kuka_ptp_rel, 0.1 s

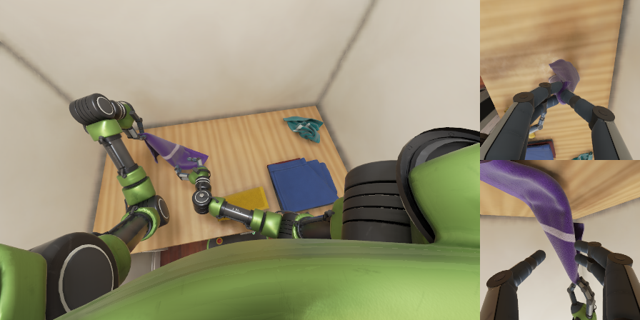R joints -60 -2 92 -73 -64 -17, 476 169 987, 75 58 -32, -60 80 5, 44, tips 0 -31 145, 12 30 146, -12 30 146. L joints 12 20 114 16 -96 162, 578 299 1125, 1 0 -100, 98 -22 1, 0, tips 0 9 145, 12 -4 147, -12 -8 145. Torso joints 737. Base. Head -12 64. Camera 95 -12 1722, 43 -9 -90, -21 -98 0

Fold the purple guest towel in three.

R: PTP_REL {A1 -1.36, A2 -0.86, A3 0.66, A4 -0.15, A5 -1.34, A6 0.23}
R: GRIP(43.9)
L: PTP_REL {A1 0.15, A2 -1.60, A3 1.82, A4 -0.34, A5 0.14, A6 -0.20}
